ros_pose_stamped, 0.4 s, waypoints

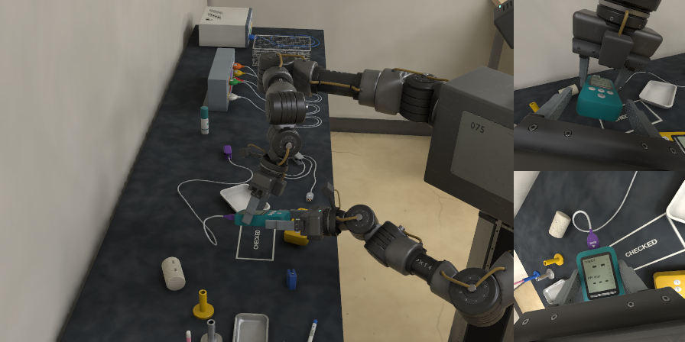R 492 -410 129, 41 -5 -91, -83 -43 -35, 65. L 461 -355 134, 51 -84 -18, -83 -43 -34, 95. Camera 1349 555 1075, -56 -63 -53, -75 66 2
right_pose: {position: {x: 0.4920, y: -0.4104, z: 0.1294}, orientation: {x: -0.823, y: 0.527, z: -0.193, w: 0.090}}
right_gripper: {position: 0.0646}
left_pose: {position: {x: 0.4606, y: -0.3551, z: 0.1342}, orientation: {x: 0.593, y: -0.489, z: 0.605, w: 0.209}}
left_gripper: {position: 0.0950}

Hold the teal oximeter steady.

right_pose: {position: {x: 0.4911, y: -0.4103, z: 0.1303}, orientation: {x: -0.823, y: 0.527, z: -0.192, w: 0.091}}
right_gripper: {position: 0.0550}
left_pose: {position: {x: 0.4614, y: -0.3569, z: 0.1345}, orientation: {x: 0.593, y: -0.490, z: 0.604, w: 0.209}}
left_gripper: {position: 0.0550}
